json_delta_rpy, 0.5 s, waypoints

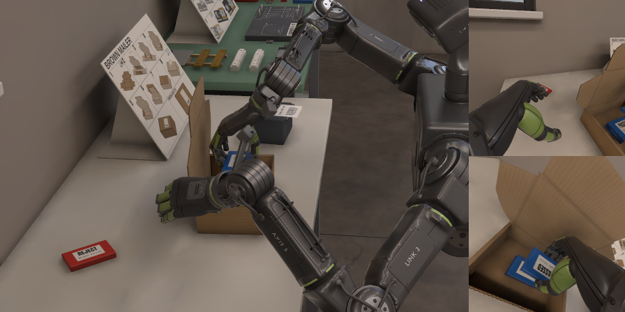R 492 -3 912, 0 -1 -100, 100 4 0, 53, tips 15 12 124, 21 80 125, 4 79 126, -12 80 121, -27 76 110. L 527 281 962, 16 -62 -77, -99 -7 -14, 77, tips 15 -1 124, 21 -93 125, 4 -93 125, -13 -94 122, -27 -95 107. Base. Camera 202 1536 1724, 17 -87 -45, -98 -17 -4

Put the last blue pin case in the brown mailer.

{"right": {"position": {"x": -2.2, "y": 13.9, "z": -63.9}, "rotation": {"roll": -0.1, "pitch": 0.0, "yaw": 2.4}, "grip": 0.39, "thumb": {"thumb_x": -0.5, "thumb_y": 21.0, "thumb_z": -3.5}, "index": {"index_x": -0.3, "index_y": -9.9, "index_z": -1.2}, "middle": {"middle_x": 0.3, "middle_y": -8.3, "middle_z": -1.1}, "ring": {"ring_x": 0.3, "ring_y": -2.9, "ring_z": -0.5}, "little": {"little_x": 0.0, "little_y": -0.2, "little_z": 0.0}}, "left": {"position": {"x": 0.3, "y": -0.8, "z": 0.1}, "rotation": {"roll": 0.0, "pitch": -0.1, "yaw": 0.0}, "thumb": {"thumb_x": 0.1, "thumb_y": 0.0, "thumb_z": 0.0}, "index": {"index_x": 0.0, "index_y": -0.2, "index_z": 0.0}, "middle": {"middle_x": 0.1, "middle_y": -0.6, "middle_z": -0.8}, "ring": {"ring_x": 0.0, "ring_y": -0.2, "ring_z": 0.0}, "little": {"little_x": 0.0, "little_y": -0.1, "little_z": -0.1}}, "base": {"forward": 0.1, "left": 0.0, "turn_left": 0.0}}
